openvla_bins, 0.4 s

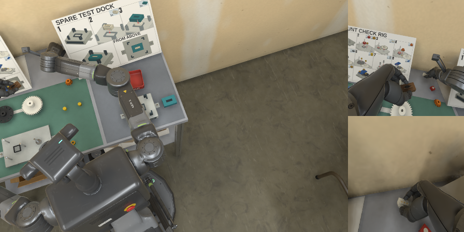R -591 -286 1441, -47 18 87, 26 -91 33, 9, tips 15 30 124, 16 63 125, 7 44 63, -10 42 56, -22 41 51. L -661 -121 1238, 50 -22 83, 69 69 -23, 9, tips 14 -31 124, 15 -64 125, 6 -45 63, -10 -43 56, -22 -42 51. Base. Camera 1304, 0 -34 -94

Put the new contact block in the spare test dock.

114 141 99 141 117 115 0 128 128 128 128 128 128 128 128 128 128 128 128 128 128 128 128 128 128 128 128 128 0 128 128 128 128 128 128 128 128 128 128 128 128 128 128 128 128 128 128
